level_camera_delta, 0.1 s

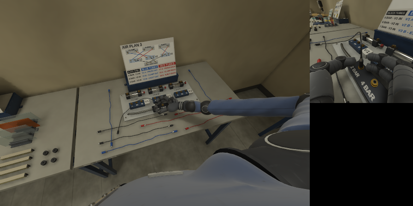R 5 775 562, -90 33 30, 34 4 94, 25, tips 0 -25 158, 15 23 160, -15 23 160. Base. Head -16 53. Camera 828, 0 80 60, 100 0 0

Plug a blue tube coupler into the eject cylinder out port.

R502500499500500500499i500500500m500501500 B500500500 E500500
